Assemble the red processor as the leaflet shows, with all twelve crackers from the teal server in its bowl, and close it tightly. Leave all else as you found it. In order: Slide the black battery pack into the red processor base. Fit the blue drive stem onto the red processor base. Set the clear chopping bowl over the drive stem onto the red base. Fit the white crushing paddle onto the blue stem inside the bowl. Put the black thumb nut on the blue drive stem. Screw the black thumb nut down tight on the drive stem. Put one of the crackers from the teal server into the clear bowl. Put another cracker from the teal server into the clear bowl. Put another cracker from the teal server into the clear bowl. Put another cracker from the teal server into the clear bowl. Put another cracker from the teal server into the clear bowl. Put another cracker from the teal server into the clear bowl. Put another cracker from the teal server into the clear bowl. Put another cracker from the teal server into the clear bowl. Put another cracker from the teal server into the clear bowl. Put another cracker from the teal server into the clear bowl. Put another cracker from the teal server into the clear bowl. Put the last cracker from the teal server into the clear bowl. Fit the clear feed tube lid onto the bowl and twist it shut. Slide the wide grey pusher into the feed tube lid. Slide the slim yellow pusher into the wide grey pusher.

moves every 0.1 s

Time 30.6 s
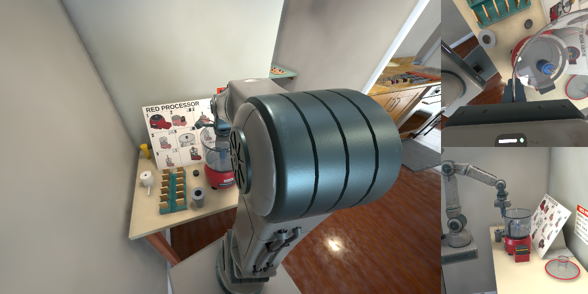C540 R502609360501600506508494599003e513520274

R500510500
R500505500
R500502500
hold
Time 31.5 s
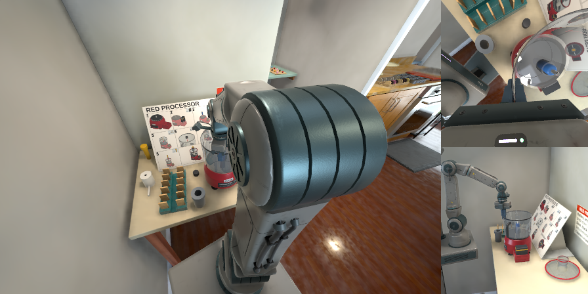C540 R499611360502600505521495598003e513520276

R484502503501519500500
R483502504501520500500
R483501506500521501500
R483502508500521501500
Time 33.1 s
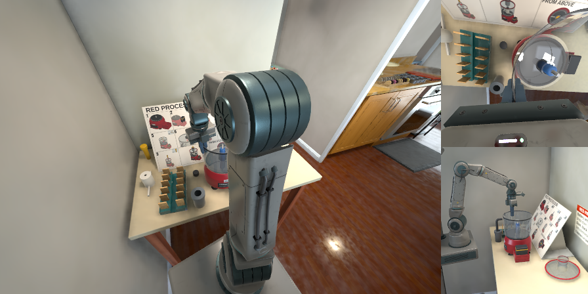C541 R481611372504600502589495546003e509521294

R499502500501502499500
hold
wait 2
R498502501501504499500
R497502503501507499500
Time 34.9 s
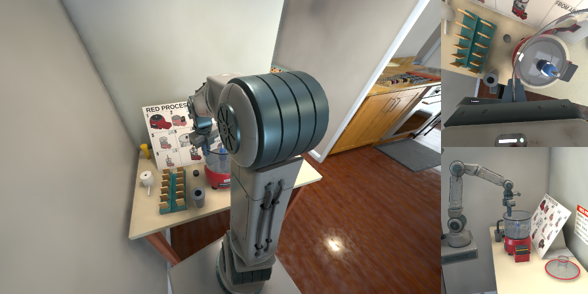C540 R485611367504600504574494567003e511520287

R515502489500480499500
R516502491500480499500
R516502493500480499500
R517502494500480499500
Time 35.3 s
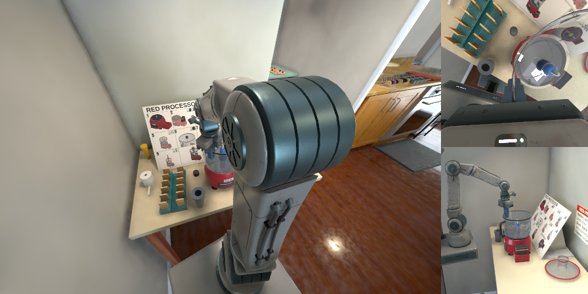C540 R491611362502600505552495585003e512520281

R517501495500480499500
R517502496501480499500
R518502497501480499500
R518502499501480499500
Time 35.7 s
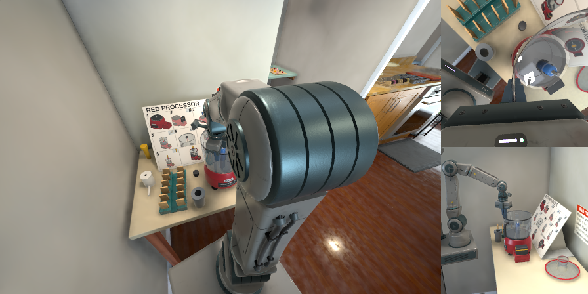C540 R497611360501600505526495596003e513520277

R518501500501481498500
R512498501501488499500
R505494501
R502489501502499499500
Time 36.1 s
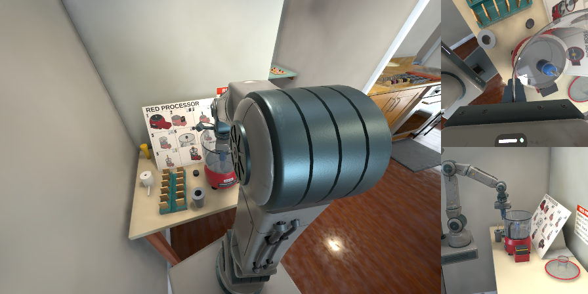C540 R501611359500600504509496600003e513520276

R501486501
R501489500
R500496500
R500505501
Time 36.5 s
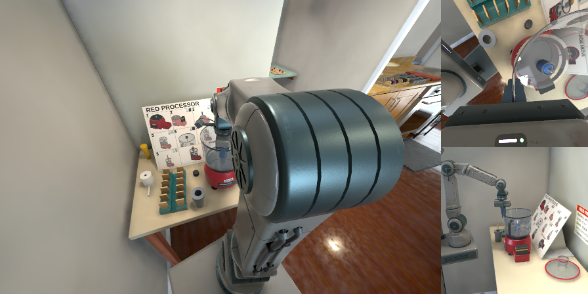C540 R502607360500600505508495600003e513520274

R500511501
R500512501
R501509500
R500506500
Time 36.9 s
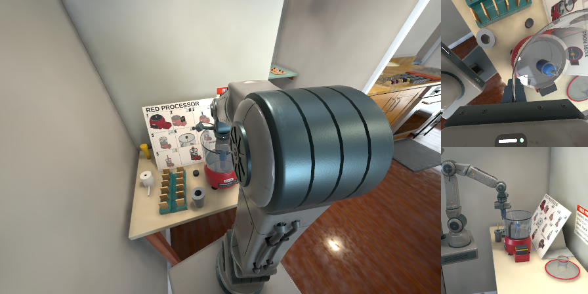C540 R502611360501600505508495600003e513520276

R500503500
R500503501
hold
hold
R494504501501507499500
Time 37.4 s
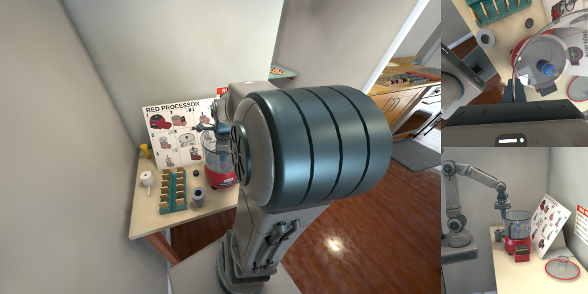C540 R501611360500600505509495599003e513520276

R488504501501514499500
R484504502501519500500
R483503504500520501500
R482503505500521501500
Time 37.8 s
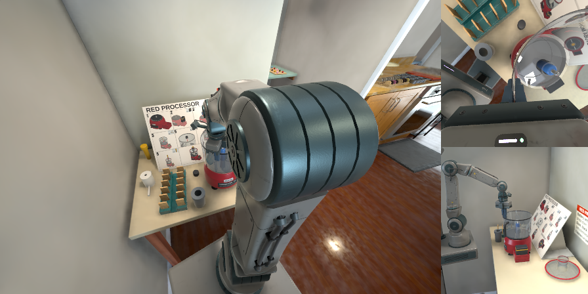C540 R495611361503600505534494594003e513520278

R482504506500521500500
R483504507501521500500
R484504509501521501500
R485503510500521501500
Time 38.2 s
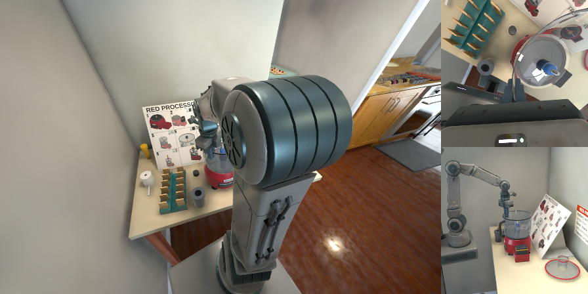C540 R489611363504600505560494580003e512520282

R485504512500521501500
R486504512500520500500
R487504512501519501500
R489504511501517501500
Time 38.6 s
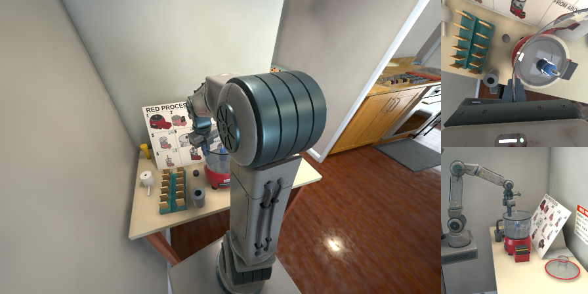C540 R484611368505600504580494560003e510520289

R492503510500514501500
R494504508500511500500
R495504507500509500500
R496504506500507500500
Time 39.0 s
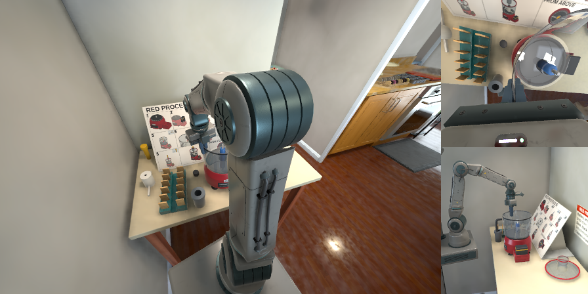C540 R481611371505600503588494548003e509521293

R498504505500505500500
R499504503500503500500
hold
hold
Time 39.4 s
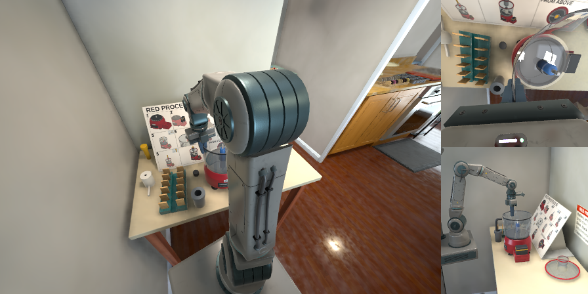C540 R481611372505600503589494544003e509521294

R499504503500503500500
R497504506500507500500
R497504507500508500500
R498504505500506500500
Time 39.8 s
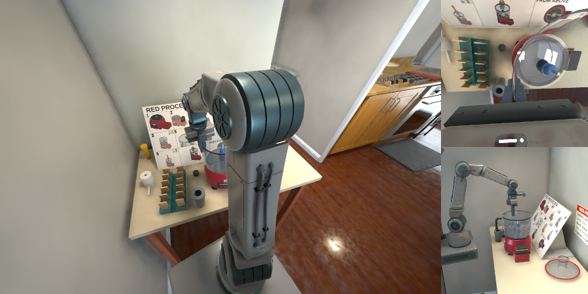C540 R480611373506600502593494537003e509522296

hold
hold
R499504501500501500500
hold
hold
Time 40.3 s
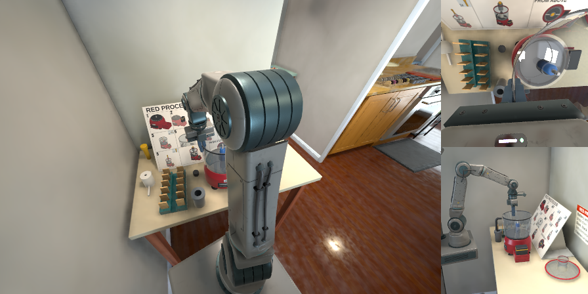C540 R479611374506600502593494535003e509522297

R500504501
hold
R499504503500503500500
R498504505500506500500
R498504506500507500500
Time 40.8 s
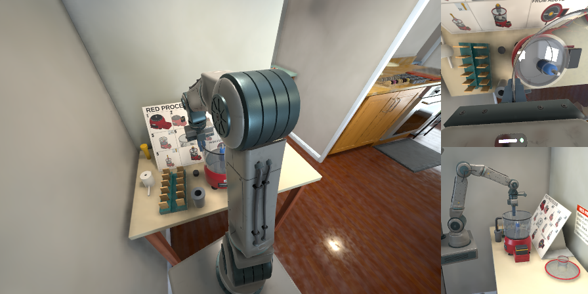C540 R479611375506600502595494530003e508522298

R498504506500506500500
R499504504500504500500
hold
hold
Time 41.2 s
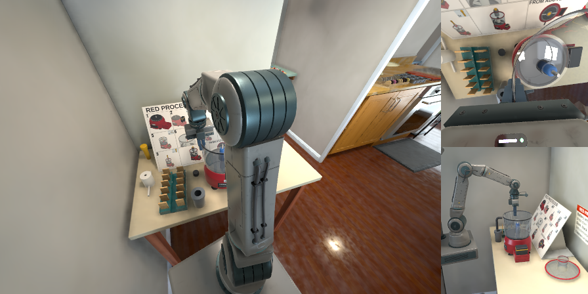C540 R478611376505600501596495526003e508522299

hold
R499504501500504499500
R498504504500507499500e502502509
R498504504500508499500e502502510
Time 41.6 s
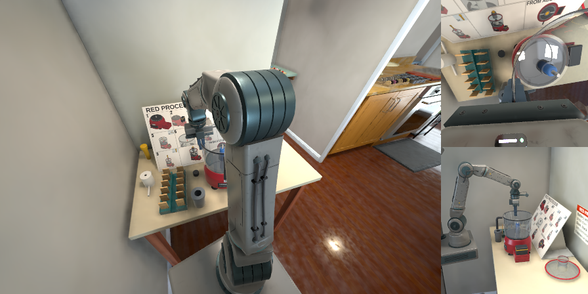C540 R478611378505600501598495521003e508523301

R498504504500507499500e500502508
hold
hold
R499504499500501499500
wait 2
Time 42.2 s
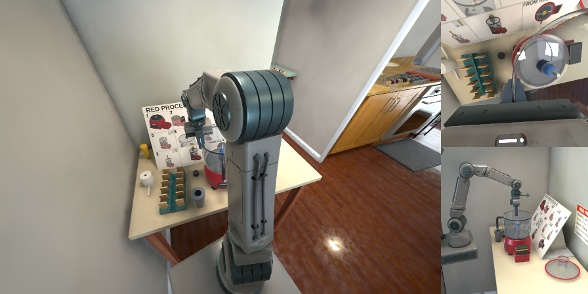C540 R478611379505600501598495517003e509523302

R499504501500504499500
R498504503500507499500
R498504504500508499500
R498504504500507499500
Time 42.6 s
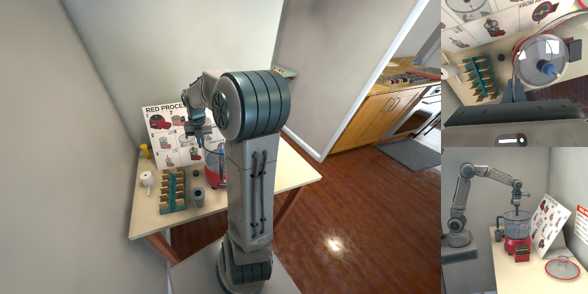C540 R478611381505600501599495509003e508524304

R499504502500505499500
R499504500
hold
hold
R499504501500504499500
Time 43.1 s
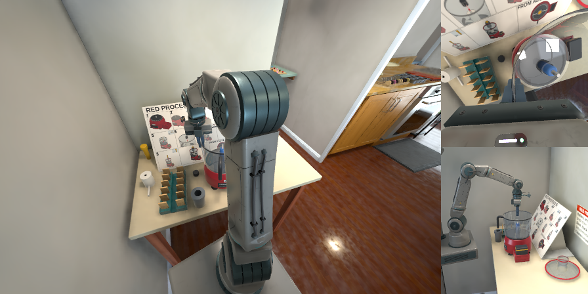C540 R478611381505600501600495507003e508524305

R498504504500507499500
R498504505500509499500
R498504504500507499500
hold
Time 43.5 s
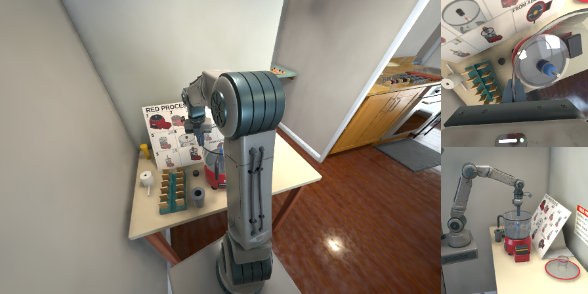C540 R477611384505600500600495497003e508524307

R499504499500502499500
hold
hold
R500504492500494499500
R501504486500486499500
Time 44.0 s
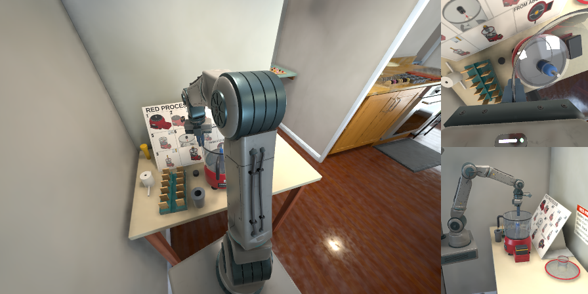C540 R477611382505600501600495503003e508524306

R502504482500482499500
R503504483500482499500
R505504482500481499500
R506504483501481499500
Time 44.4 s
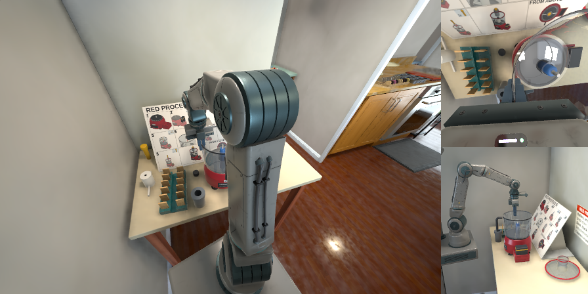C540 R479611376505600502595495530003e509522300

R507504483501481499500
R510504484499480499500
R511504485499480499500
R512504486499480499500
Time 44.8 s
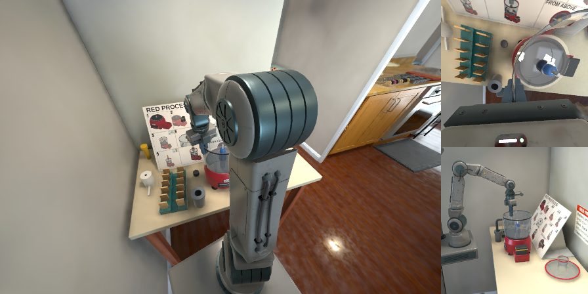C540 R482611370504600504584494554003e510521292

R513504487499480499500
R514504488499480499500
R515503489499480499500
R516504490500480499500
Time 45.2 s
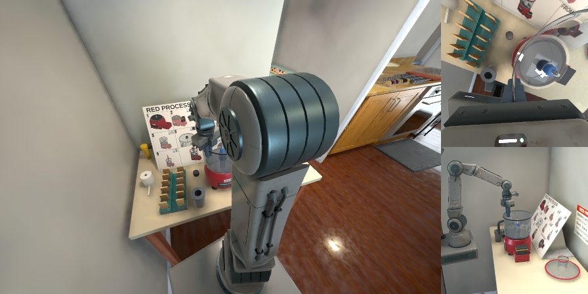C540 R487611365503600505565495576003e511520285

R516504492500480498500
R516504493500481498500
R517504495500481498500
R518504495501480498500
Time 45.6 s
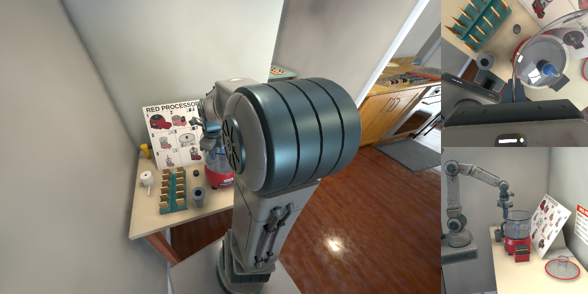C540 R493611362502600505543495590003e512520280

R519504496501480498500
R519504498501480498500
R519504500501480498500
R519503501501481498500
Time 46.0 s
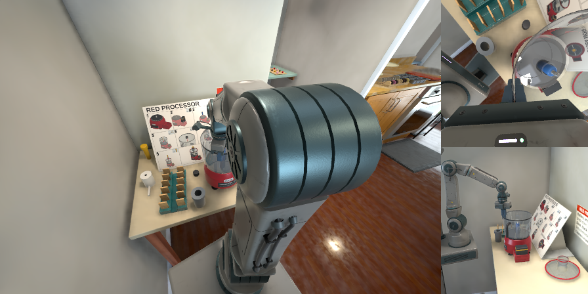C540 R499611360500600505516495599003e512520277

R513500502501488498500
R506496502
R502490502502500499500
R502486502
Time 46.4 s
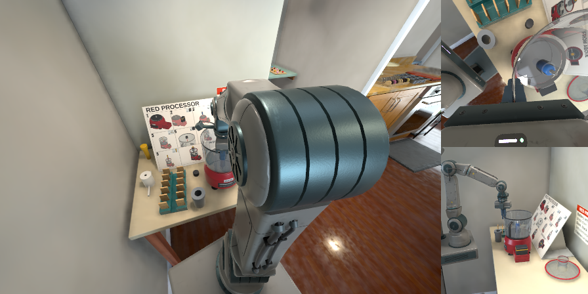C540 R502609360500600505509495600003e513520275

R501490500
hold
R501505501
R501510501
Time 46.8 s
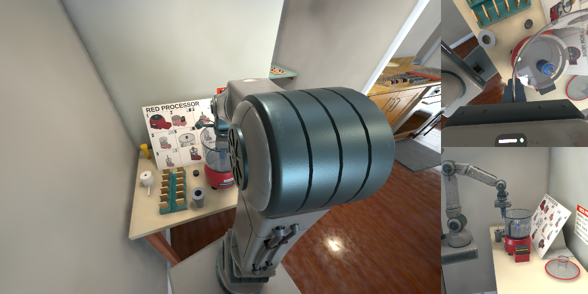C540 R502609360500600505508495600003e513520275

R501512501
R501510501
R501506501
R500505501
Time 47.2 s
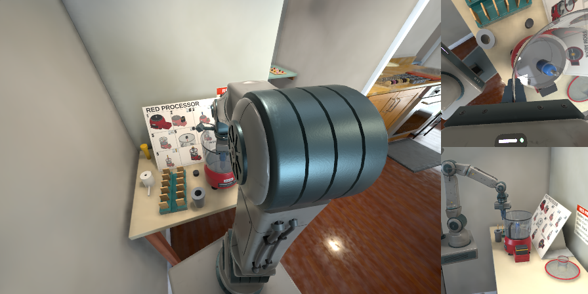C540 R502611360500600505508495600003e513520276

hold
hold
hold
R495505501501507499500
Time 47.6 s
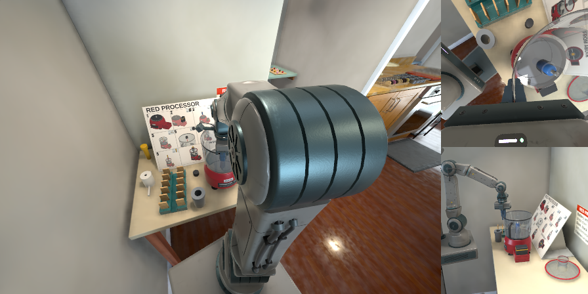C540 R501611360500600505509495599003e513520276

R489506501501514499500
R485506502501519499500
R483506504501521500500
R482505506500522501500
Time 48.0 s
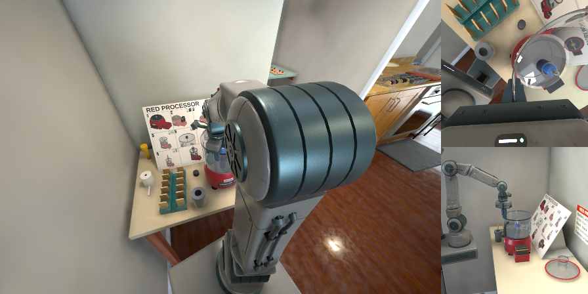C540 R495611361503600505534494594003e512520278

R482506507500522500500
R483505508500521500500
R484506508501522500500
R486506509502521499500
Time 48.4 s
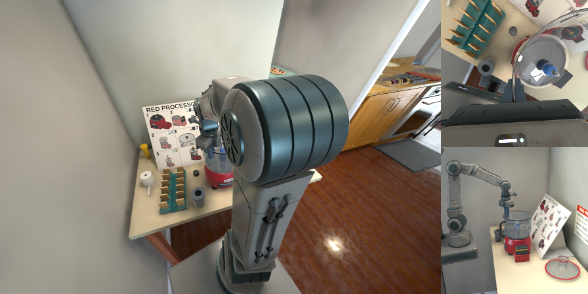C540 R489611364503600504560495580003e512520283

R487505510501521500500
R487505511501521500500
R488505511501520500500
R491506509501517499500
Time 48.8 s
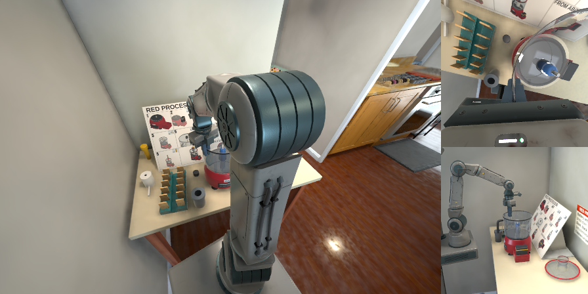C540 R483611368504600503579495561003e511520289

R493506509501515499500
R494506507501512499500
R496506506501510499500
R497506504501508499500
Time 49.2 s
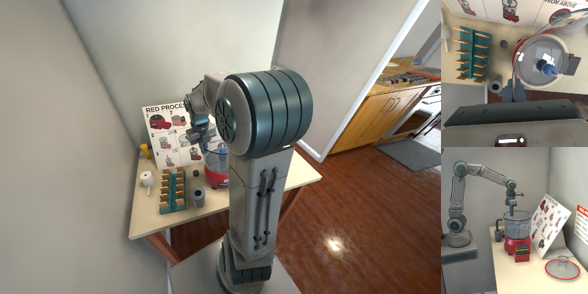C540 R481611371505600502587495548003e510521294

R498506503501506499500
R499506501501504499500
hold
hold
R499506502501505499500
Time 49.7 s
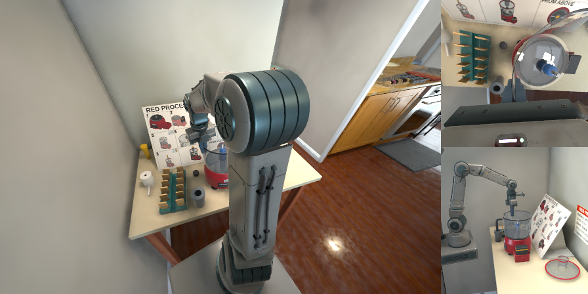C540 R481611372505600502589495546003e510521295

R497506504501508499500
R497506505501509499500
R498505504501507500500
R498505502501505500500
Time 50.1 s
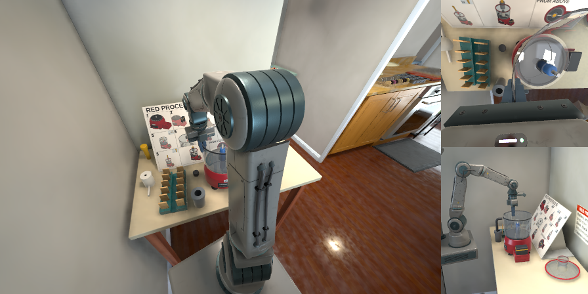C540 R480611374505600502592495538003e509522297

R499505501
hold
hold
R499506502501505499500
R498506505501508499500
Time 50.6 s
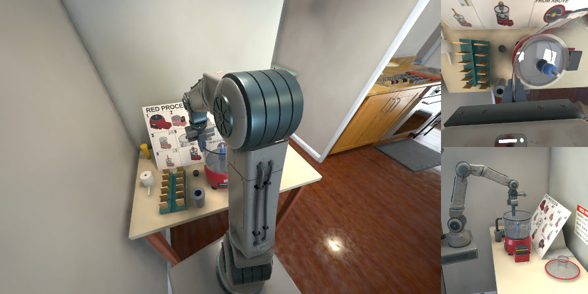C540 R480612374505600502593495535003e509522298

R497506505501509499500
R498506505501508499500
hold
hold
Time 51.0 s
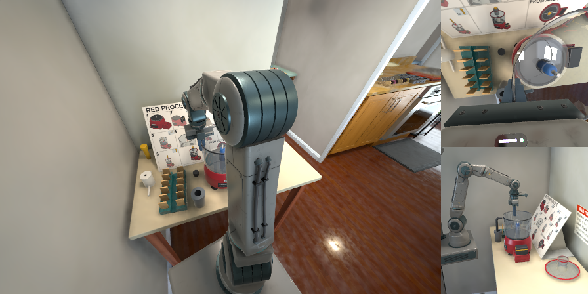C540 R479612376505600501596495527003e509522300

hold
R499506502501505499500
R498505505501508500500
R497505506501510500500
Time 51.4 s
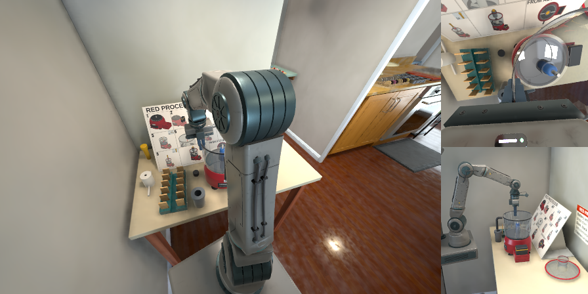C540 R478612378505600501597495522003e508523301

R498506505501508499500
R499506502501505499500
hold
hold
R499506503501506499500
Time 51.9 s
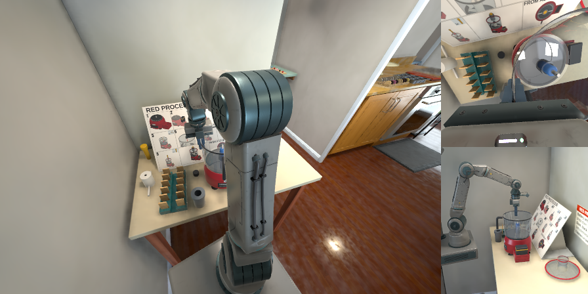C540 R478612379505600501598495518003e508523302

R498506506501509499500
R498505508501510500500
R497505509500509500500
hold
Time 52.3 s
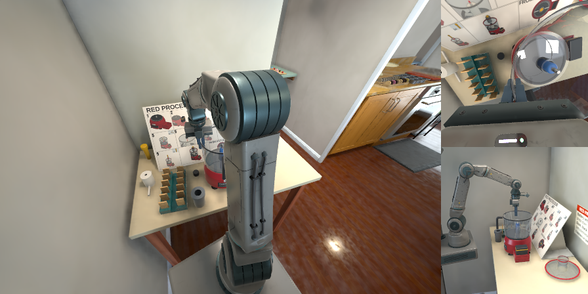C540 R478612380505600501599495509005e508523304

hold
hold
R499501503501500500500
hold
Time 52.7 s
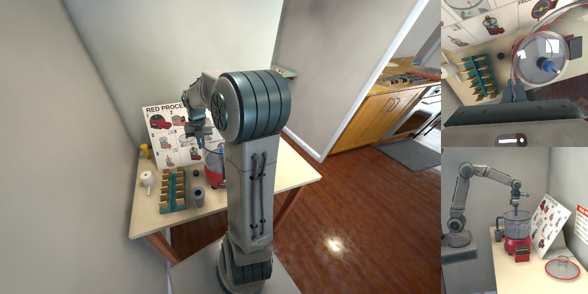C540 R478611379505600501599495510005e508523303

hold
hold
R500500501501500500500
hold
